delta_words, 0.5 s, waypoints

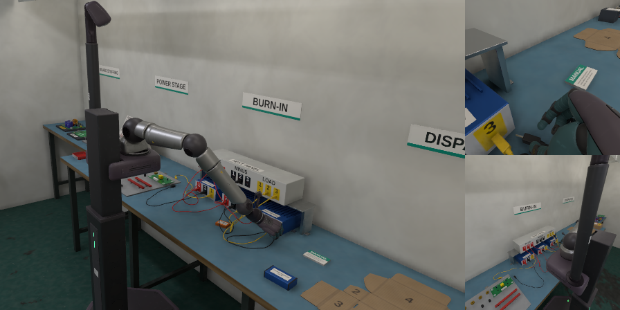R 248 848 1546, 24 82 52, 91 0 -42, 9, tips 15 30 124, 16 64 125, 6 44 74, -10 40 66, -21 39 59. Base. Camera 887, 2 29 96, 100 -5 0

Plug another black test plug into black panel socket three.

R right 4 down 25 away 8 tipaway 0 open 3t500498501i499502501m500500501r500500501l500500501
